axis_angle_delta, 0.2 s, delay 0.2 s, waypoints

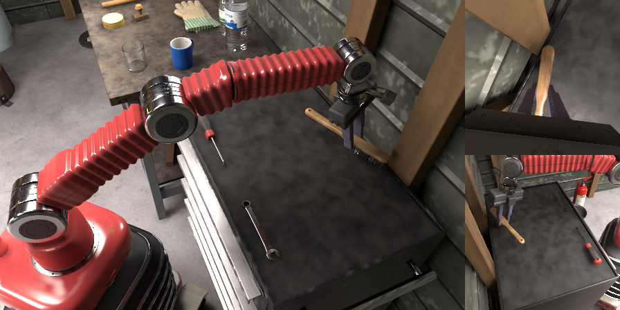R 512 -636 66, 17 -20 -96, -89 38 -24, 30. Camera -273 -611 806, 61 26 -75, 38 -92 0

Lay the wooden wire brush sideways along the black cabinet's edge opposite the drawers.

position: 1.0 -0.3 -0.6; rotation: 0.00 0.00 -1.00 10.0; gripper: 0.0
